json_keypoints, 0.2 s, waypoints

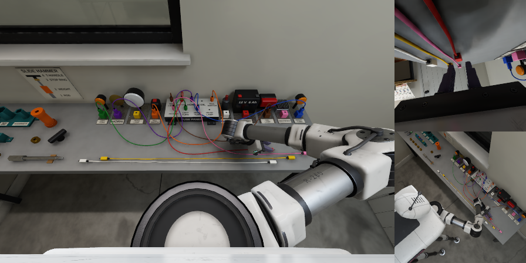R 592 -310 837, 1 -82 -57, 100 1 0, 24. Base. Head 0 55. Camera 242 0 1448, 57 0 -82, 0 -100 0
{"arm": {"points": [590.8, -211.4, 905.2, 570.4, -310.2, 836.8, 614.0, -309.7, 836.9]}, "base": [0.0, 0.0, 0.000], "head": [0.000, 0.959]}

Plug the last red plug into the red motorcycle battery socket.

{"arm": {"points": [590.0, -223.0, 891.8, 570.5, -322.2, 823.6, 614.1, -321.3, 823.8]}, "base": [0.0, -0.1, 0.000], "head": [-0.002, 0.959]}
